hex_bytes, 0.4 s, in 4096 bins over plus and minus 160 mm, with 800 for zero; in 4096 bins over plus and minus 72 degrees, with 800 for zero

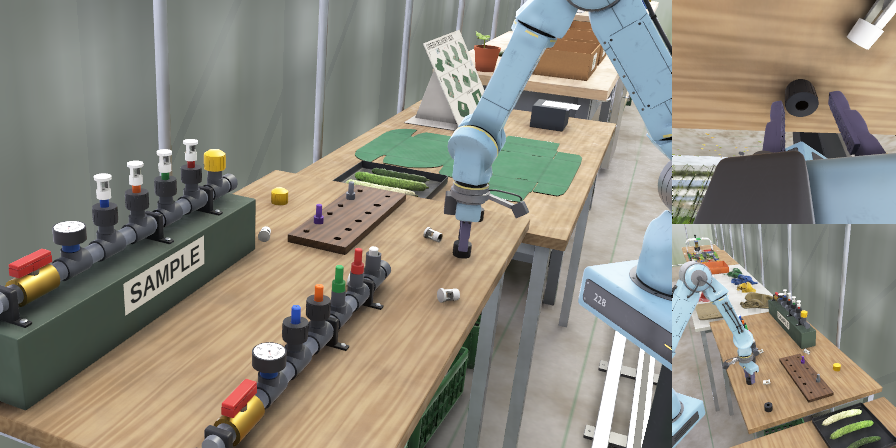R 263 540 1272, 0 100 0, 14 0 99, 45. Base. Camera 571, 2 37 93, 100 -5 0

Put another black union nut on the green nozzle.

80081688F800800800606800800800
